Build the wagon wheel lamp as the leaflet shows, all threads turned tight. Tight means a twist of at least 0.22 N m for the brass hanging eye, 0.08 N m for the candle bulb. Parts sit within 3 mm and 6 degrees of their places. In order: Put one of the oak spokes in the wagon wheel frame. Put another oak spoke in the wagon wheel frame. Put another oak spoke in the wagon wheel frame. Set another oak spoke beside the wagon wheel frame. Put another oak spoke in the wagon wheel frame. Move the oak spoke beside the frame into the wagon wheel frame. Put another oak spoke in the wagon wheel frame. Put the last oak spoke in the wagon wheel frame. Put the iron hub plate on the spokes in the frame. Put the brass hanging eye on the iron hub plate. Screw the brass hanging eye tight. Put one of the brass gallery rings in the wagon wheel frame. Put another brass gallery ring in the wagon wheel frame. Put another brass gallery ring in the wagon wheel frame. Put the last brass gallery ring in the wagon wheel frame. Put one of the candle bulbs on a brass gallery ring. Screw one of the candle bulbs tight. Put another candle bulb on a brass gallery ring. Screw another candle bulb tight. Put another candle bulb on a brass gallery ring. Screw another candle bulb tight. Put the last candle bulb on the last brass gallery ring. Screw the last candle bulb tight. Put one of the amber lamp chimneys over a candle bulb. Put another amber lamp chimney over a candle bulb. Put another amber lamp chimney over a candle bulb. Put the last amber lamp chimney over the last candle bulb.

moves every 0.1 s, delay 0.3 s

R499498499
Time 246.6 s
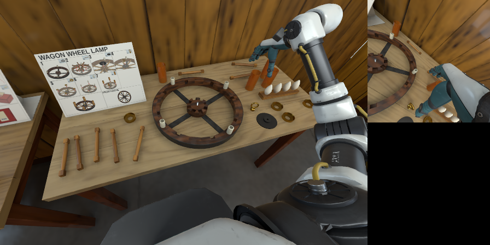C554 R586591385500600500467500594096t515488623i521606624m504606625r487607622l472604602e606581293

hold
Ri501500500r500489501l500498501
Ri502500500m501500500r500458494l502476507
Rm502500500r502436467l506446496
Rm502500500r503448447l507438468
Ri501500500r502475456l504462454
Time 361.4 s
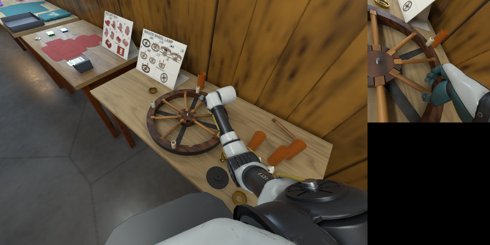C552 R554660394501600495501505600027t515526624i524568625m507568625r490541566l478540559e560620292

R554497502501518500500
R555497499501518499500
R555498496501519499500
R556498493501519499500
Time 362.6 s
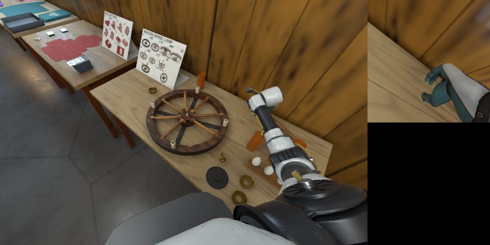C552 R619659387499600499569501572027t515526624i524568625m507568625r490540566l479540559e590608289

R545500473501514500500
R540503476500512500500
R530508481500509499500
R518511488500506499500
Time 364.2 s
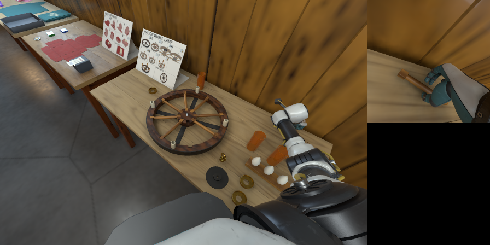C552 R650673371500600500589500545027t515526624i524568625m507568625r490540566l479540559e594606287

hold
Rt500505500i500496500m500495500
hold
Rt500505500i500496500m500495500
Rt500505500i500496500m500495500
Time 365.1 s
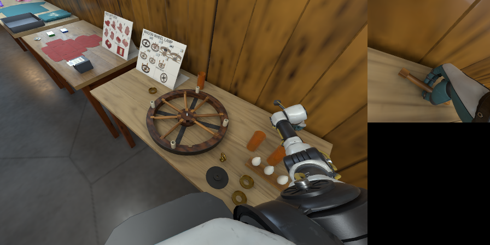C552 R650674371500600500589500545017t515530625i524563625m507562625r490540566l479540559e594606287

Rt500509497i499498499m500497498r500500499
Rt501514496i499497498m500494497r500500497l500500497
R499491499m500494498
R500477499500499500500t501512497i499496499r500500497
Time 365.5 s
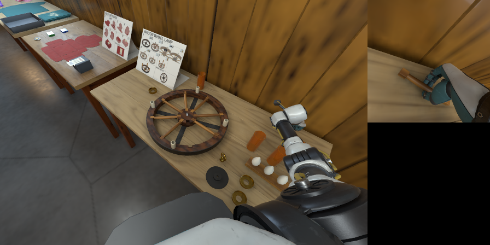C552 R650674371500600500589500545015t515531625i524561626m506560625r490540566l479540559e594606287

R500460499501495500500t501511497r500500497l501501498
R500449498500488500500i499495499r500500497l501501498
R491446500500483500500
R477449503500479500500r500500497l500500498
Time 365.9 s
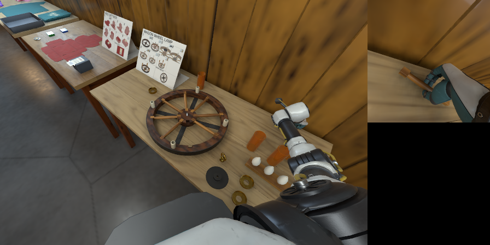C552 R650666370500600500588500547013t515533624i523561625m506560626r490540562l479540556e599603283

R461462505500476500500
R449477507499475501500t500510497r500501497l500500498
R443489508499474501500
R441495509500472501500
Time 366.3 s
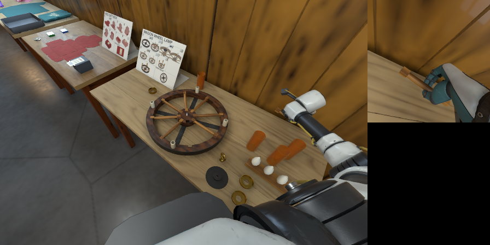C552 R645649372501600500575499566013t515532624i523561625m506560626r490540560l479541554e612592275

R442498509500471501500r499501499l500501499
R442499508500470501500
R441498507500469500500
R441498505501469500500r500501499
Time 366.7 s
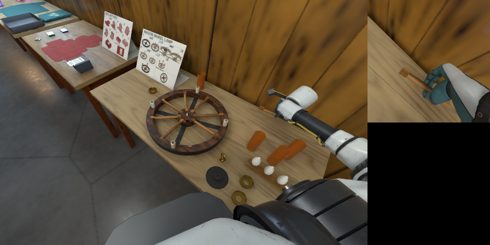C552 R620646375500600500542500591013t515532624i523561625m506560626r490541557l479541552e617585272

R442498503500469501500
R442498501500468501500
R441498499500467500500
R442498496500467500500
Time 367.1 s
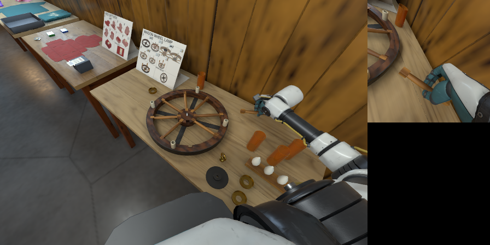C552 R600646378500600500506500600013t515532624i523561625m506560626r490542557l478542552e613592273

R441498494500467500500
R441498491500467500500
R442499489500468500500
R443499486500468500500
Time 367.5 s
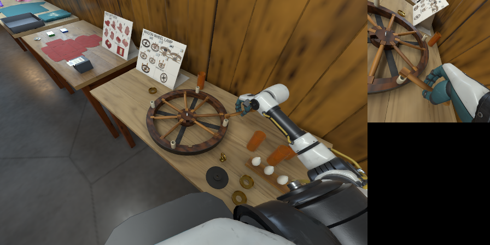C552 R574646377500600500456500590013t515532624i523561625m506560626r490542556l478542551e602604278

R444499484500469501500
R445498482500470501500
R445498481500472500500
R445498480500473500500
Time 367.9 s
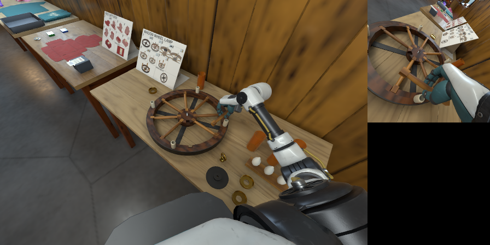C552 R551646372500600500422500563013t515532624i523561625m506560626r490542556l478542551e589613283

R445500480500474500500
R446504481500475500500
R452514483500477500500
R462525486500480500500
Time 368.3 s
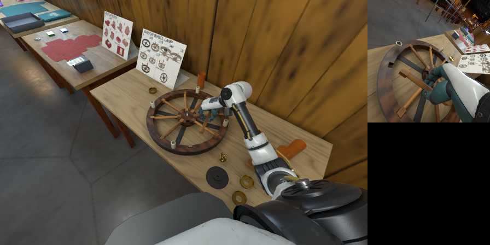C552 R529646365500600500404500529013t515532624i523561625m506560626r490542556l478542551e570621287

R475532490499484500500
R488531494500488500500
R496523497500492500500
hold
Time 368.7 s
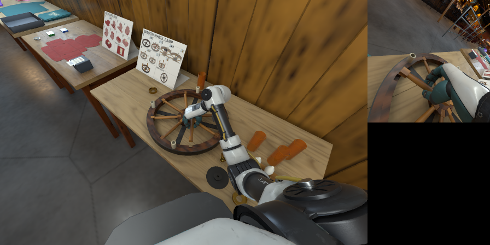C552 R514655359500600500400500501013t515532624i523561625m506560626r490542556l478542551e553624287

R500501499
Rt499510497r500501499l500500499
hold
hold
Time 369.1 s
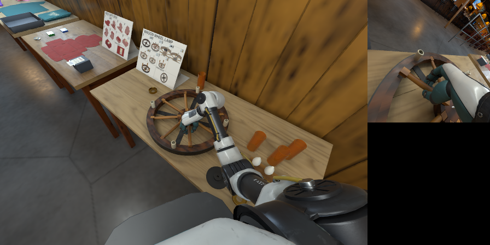C552 R513661359500600500400500493013t515532624i523561625m506560626r490542556l478542551e550625287

R500500500501498500500
R500501500501497501500
R500501500
R500500499500499500500
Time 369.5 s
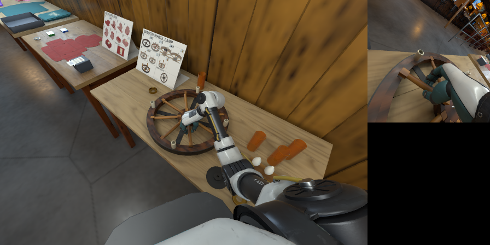C552 R513662359500600500400500493013t514532624i523560625m506560626r490543555l478542551e550625287

R500501499
R499503499
hold
R499500499
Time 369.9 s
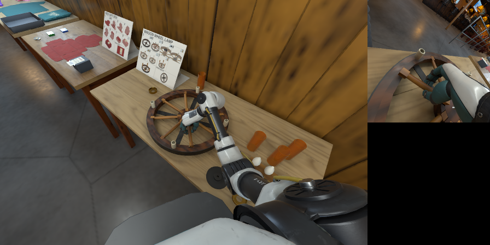C552 R513663359500600500400500491013t514532624i523560625m506560626r490543555l478542551e550624288

hold
hold
R499502498501500501500
R500506498502501501500
R500508498
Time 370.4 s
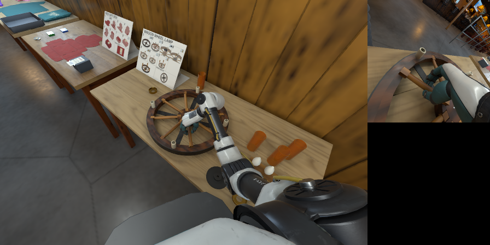C552 R513664359500600500400500491013t514532624i523560625m506560626r490543555l478542551e550624288

R500507499
R500504499
hold
Rt501510498m499493497
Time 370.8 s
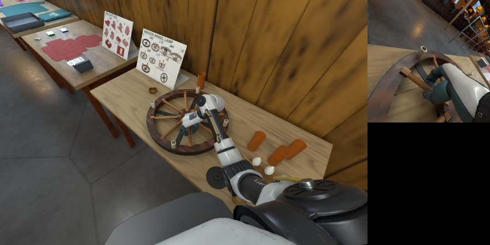C552 R513666359499600502400499492013t514532624i523561625m506560626r490543555l478542551e551625286

hold
hold
Rt500505499i500497499m500497499
Rt500500499i500499500m501500500
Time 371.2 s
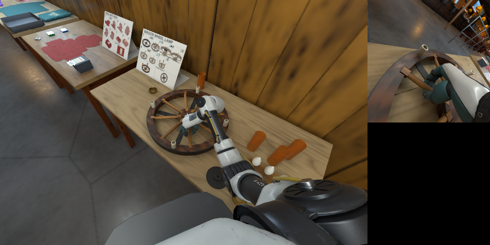C552 R513667359499600502400499492013t514532624i523561625m506560626r490543555l478542551e551625286

Rt500498500i500502500m500502500
Rt500496500i500504500m500504500
Rt500493500i500507500m500508500r500499502l500499501
Rt500495500r500498506l501498505
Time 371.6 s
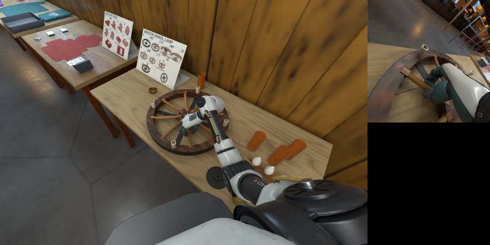C552 R514667359499600502400499492015t514531625i524561626m506561626r490543555l478542551e551625286

Ri500503500m500503500r500499504l500499504
Rr500497504l501498504
R498497499t501500500r500499505l500499504
R499496499l501499504
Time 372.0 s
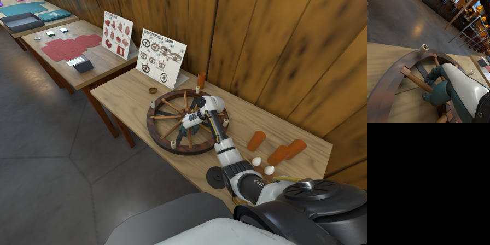C552 R514667359499600502400499492027t514526625i524567626m506568626r490542558l478540552e551625286

R499492499l500501503
R500486499r500500502l501500502
R499485499l500500501
Rr500500501
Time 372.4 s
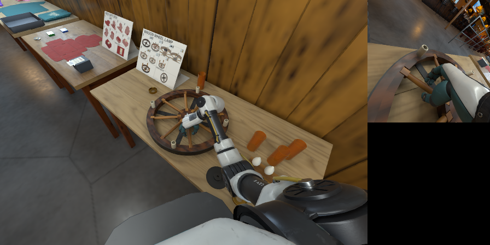C552 R513667359499600502400499491028t515525625i524568626m506568626r490540564l478539558e551625286

hold
hold
Rm500500499
Rt500496501i500505501m500496497
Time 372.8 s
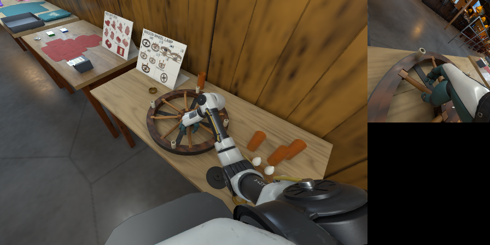C552 R513663359499600502400499492028t515525625i524568626m506568626r490540566l478539560e551625287

Rt500485502i498518502m499484486
Rt500472501i495528501m499479470
Rt500468498i495531498m500481459
Rt500476496i494520496m501491465
Rt500488497i496510497m501498479
hold
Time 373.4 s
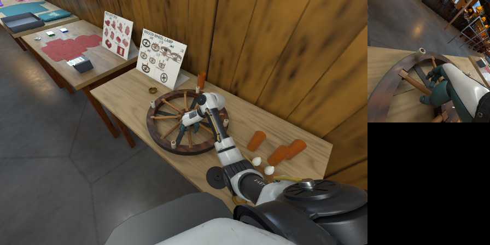C552 R513663359499600502400499492042t515511627i522585628m505552611r490540566l478539560e551625287

hold
hold
R501485496500499500500t500505501i499495501
R504473491500498500500t500511501i499488501
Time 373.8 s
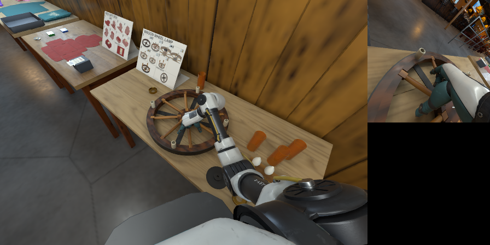C552 R513663359499600502400499492071t515488623i516604624m506544575r490540566l478539560e551625287

R512470479500496500500t500514501i500488501
R519476465499495500500t500512498i500492499
R524485456499494500500t500511492i500492490
R526492452499494500500t500513484i500490484
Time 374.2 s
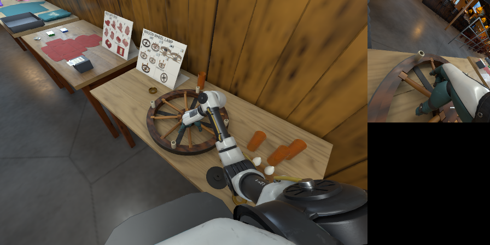C552 R515657357499600502401499490058t515496624i515595626m506544574r490540566l478539560e555625285

R527497451499493500500t501510486i501490485
R527499451499493499500t500503499i500498499m500500499r500500499l501500499
R527500451499493499500t500501497i500498496m500499500r500501500l501500500
R527500451499493500500t498501496m500499500r500500501
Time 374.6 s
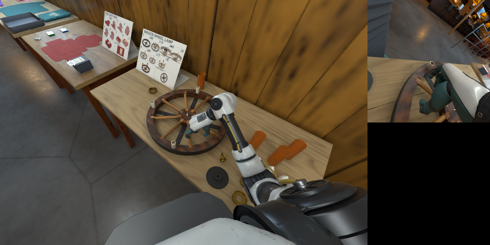C552 R524652340499600501402499482035t516513614i515581614m506544574r490540566l478539560e575625274

R526502452499493500500t499502494m500500501r500500501
R525505454499493500500t500501497
R521515460499494500500m500501500
R517524468499495500500t501500500
